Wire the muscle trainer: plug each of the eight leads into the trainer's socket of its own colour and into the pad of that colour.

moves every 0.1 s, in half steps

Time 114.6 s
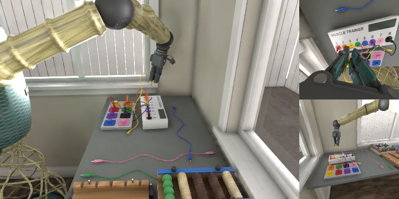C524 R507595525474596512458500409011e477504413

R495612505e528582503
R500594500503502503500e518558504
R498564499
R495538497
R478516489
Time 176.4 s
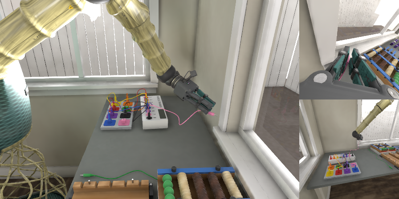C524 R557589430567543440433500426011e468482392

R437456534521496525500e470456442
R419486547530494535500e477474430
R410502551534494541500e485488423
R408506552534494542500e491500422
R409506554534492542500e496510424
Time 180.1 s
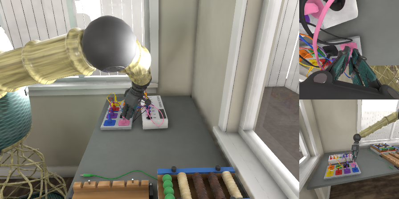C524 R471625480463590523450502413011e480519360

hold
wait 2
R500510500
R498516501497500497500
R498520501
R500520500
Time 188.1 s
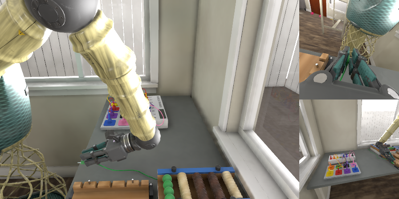C524 R445619393407538501501500600011e465496342

R500370508500494500500e440412485
R505374519499486496500e444412507
R511378534500476492500e452414530
R517392554503464487500e464420558
R520410567504454482500e474430580
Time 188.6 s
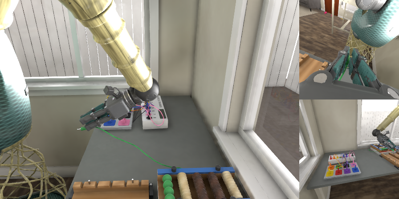C524 R448587402413547481479499598011e451472346

R525438576506446478500e486444593
R526462582510442476500e495456595
R528482581513442478500e499470589
R530496579516442477500e499478581
R530502579521440478500e496482568
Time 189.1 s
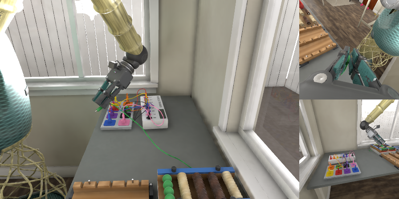C524 R456580424446566448431500572011e449461371

R532500578521440480500e494486555
R534500578524440483500e496492540
R537502575527440486500e497494528
R539504574528440488500e500498515
R539504574529440492500e507506502
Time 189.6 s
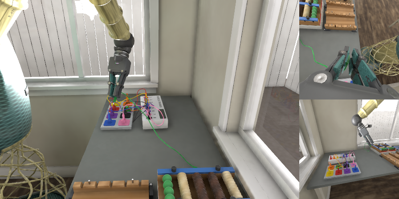C524 R465580445487584447403500523011e448459382

R541502576530438496500e512512492
R543504575531438498500e519518485
R543504575532440502500e525528477
R546506577531440506500e530536473
R546506577529440509500e536546474
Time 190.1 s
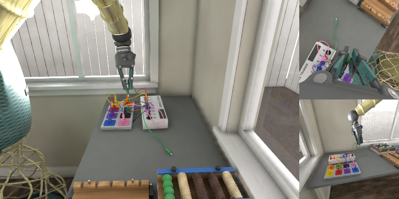C524 R477581466509595471406499466011e454465380

R546506579528442511500e543554474
R546506579526442514500e546560479
R548506578525444516500e550568486
R546508579524444518500
R544510579520444521500
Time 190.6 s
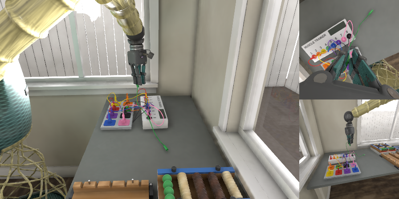C524 R489582488503600497438499422011e467481378

R542508580517444524500
R542508580515446525500e548586539
R541512580513446525500e546590554
R538520579509448526500
R534540578507450527500
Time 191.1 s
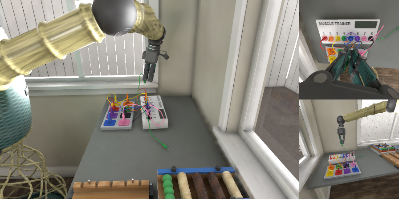C524 R499586510477597503484499401011e479503392

R528562571505452528500
R519592549502464522500
R511614524500480516500e517592554
R504610507500492508500e513576525
R502592499e509554512
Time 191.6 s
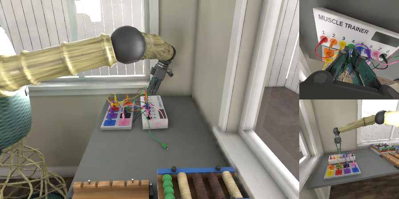C524 R503611519462592497508500400011e484527411

R499562498
R498538499
R494516493
R492504488
R495498491
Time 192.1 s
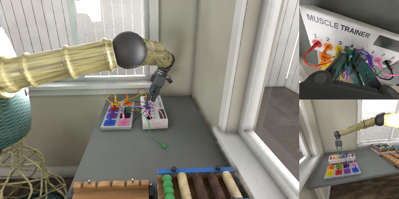C524 R502619518463593497507500400011e485532410

R497498497
hold
hold
hold
R500500500501500502500
R502502499499500504500
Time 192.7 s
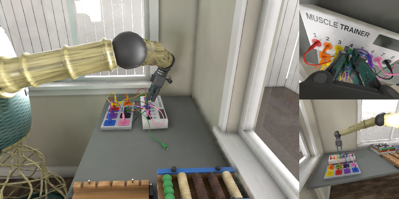C524 R502619517461592497507500400011e485532410

R502506499
R500508500
R500510500
R500510500
hold
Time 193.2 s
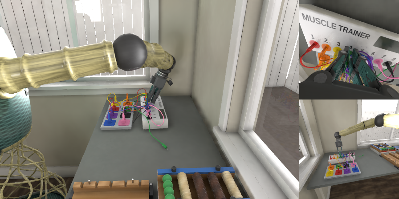C524 R502621517460592497507500400011e485533411

hold
hold
R500508500499500498500
R500514500
R500518500499500498500
R500518500
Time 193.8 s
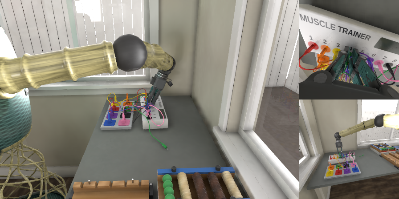C524 R502623517461592497507500400011e485534411

R500522500
R500524500
R500520500
hold
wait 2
R500510500e501504496
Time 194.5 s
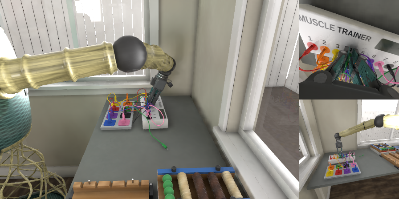C524 R502624517460592497508500400011e485535412

R500500500499500498500
R500498500
hold
hold
R500498500500500500510
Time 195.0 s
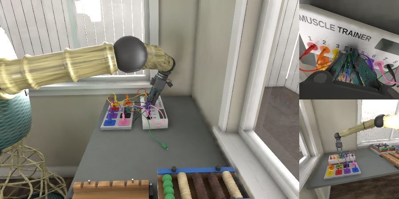C524 R502624517461592497508500400011e485535411

hold
hold
hold
R500490500
R500474500
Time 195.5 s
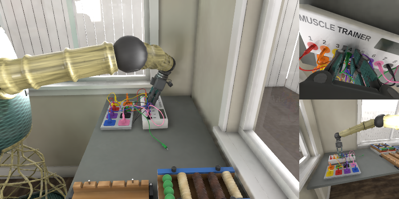C524 R502623517461592497508500400021e485534411

R500446500
R499412498e494454485
R500392485500506494515e494442464
R506390467502514485500
R511410443499524475500
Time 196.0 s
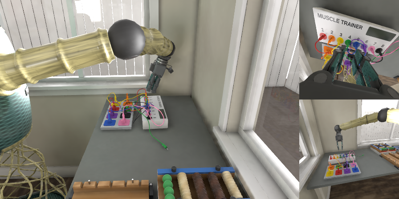C524 R503600514466594499503500400036e483520403

R514440424497532466500
R514468413495538460500e472414404
R512482408493540458500e469422415
R512488408489538459500e464422435
R513490409485538459500e459422457
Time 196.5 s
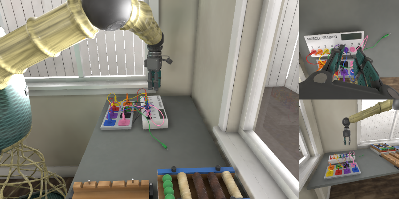C524 R507590490502600500468500405036e475497380

R511492412481540460500e459426480
R511496410477540463500e462432498
R511504412474540464500e467442517
R512516414472540464500e474454534
R512530416470538467500e483470550
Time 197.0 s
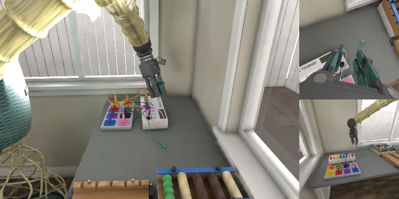C524 R510591466532591474436501423036e466480379

R513544418467536470500e495486564
R513558420468534474500e507506573
R515572425469530477500e519524576
R513588434472524483500e526544574
R512600445475518486500e532560566
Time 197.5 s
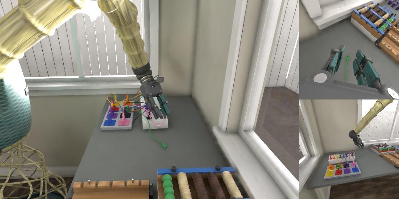C524 R513608444539571441416501445036e468483395

R509600456483512490500e535566551
R505590472e530562533
R503570487498500499500e522548521
R501546496e514534515
R500526500
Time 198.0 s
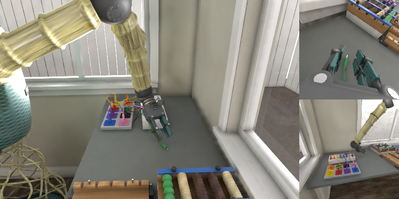C524 R515630437539564434414500450036e475497404

R498510501
hold
hold
hold
hold
R500512500498500501489
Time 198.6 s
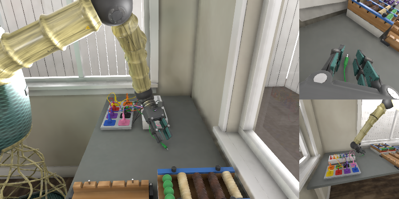C524 R515631437539564434414500449036e475498404

R502524501498500501485
R502528501
R502522499
R498514501e506514498
R498508501
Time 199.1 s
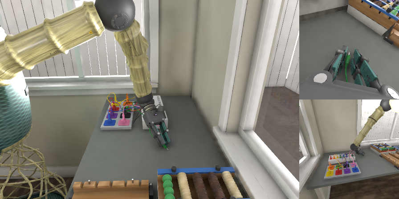C524 R515637437539564434414500449021e477503406

hold
hold
R500500500500500500479
hold
hold
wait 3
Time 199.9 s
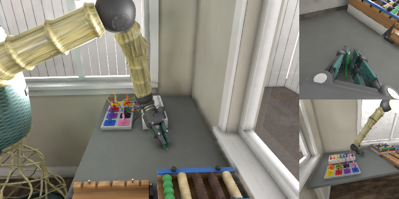C524 R515637437539564434414500449011e477503406

hold
hold
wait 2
R500482500
R498458501
R497422503e479446477
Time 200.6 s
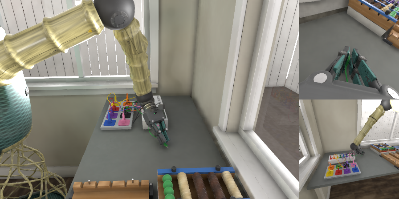C524 R515633437539564434414500449011e476500405

R496394507e470430467
R490378515502496501500e460418461
R482378526507490504500e455418456
R475384538513482509500e454422444
R469394548516474514500e457434433
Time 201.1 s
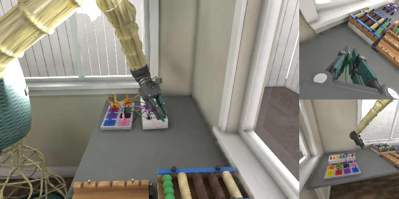C524 R511602443542569441418500442011e465479393

R464410558522464519500e464452423
R462428566525458524500e474472418
R461452571524454529500e487494423
R460470575524452533500e502516431
R461490577523450537500e516532446
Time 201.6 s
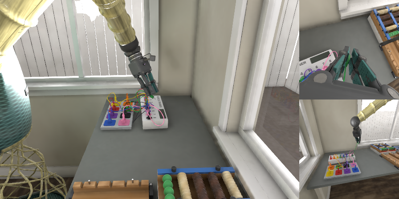C524 R501584461540588474447499415011e459472374

R461502579519450538500e529546461
R461508579515450539500e536556480
R462510581514450542500e541562499
R461512583510450543500e545564519
R461512583506452544500e545566544
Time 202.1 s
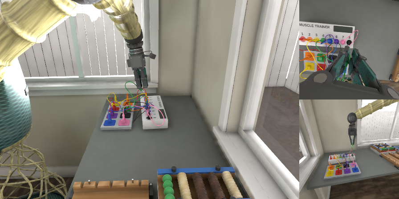C524 R490585482510599498492499400011e469486371

R459514584499452544500e544568563
R457514584495450543500e543570582
R454516583491450542500
R454514583489452542500
R452514583484452542500
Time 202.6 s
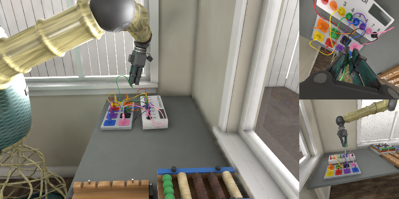C524 R478588504473596488537499407011e478503395

R451518580479452539500e508568643
R452542573476454535500
R459570561477460531500
R471598539481474522500
R486616518487486514500e497586565
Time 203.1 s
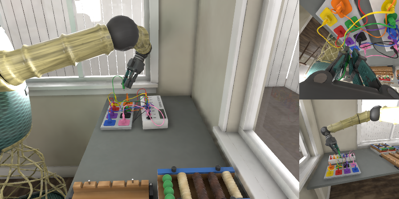C524 R467602522455579457569500428011e478523431

R495610504493494506500e502576537
R498592501e502556516
R500562500
R501536502
R510516514
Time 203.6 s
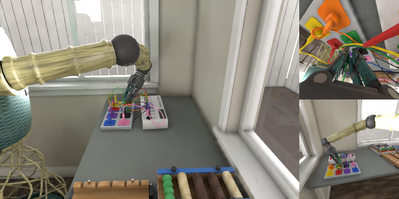C524 R467624523454576454571500430011e478537438

R518504526
R513500524
hold
hold
hold
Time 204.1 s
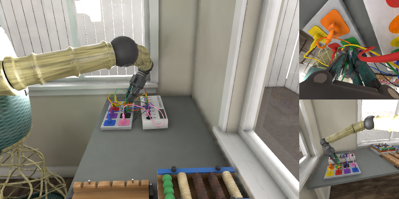C524 R469624527454576454571500430011e476538442

hold
R500502500501500502500
R500506500502500501500
R500510500502500501500
R500510500
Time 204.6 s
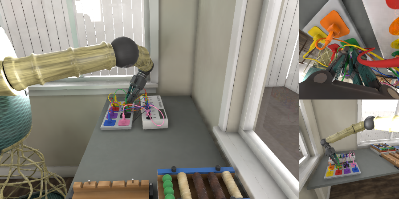C524 R469625527454576455571501430011e477539441

R500510500
R500510500
hold
hold
hold
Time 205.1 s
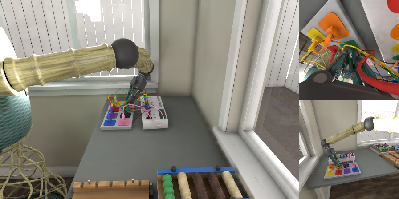C524 R469627527453576455571502430011e477541442

R500508500
R500514500501500498500
R498516501
R500516500
R500520500
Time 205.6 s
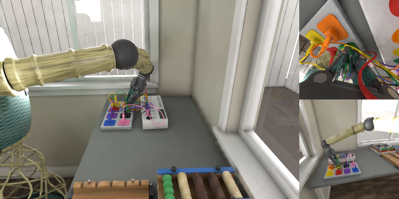C524 R469630527454576455571502430011e477542442

R499522498
R500518500
hold
hold
R499516498
R499508498
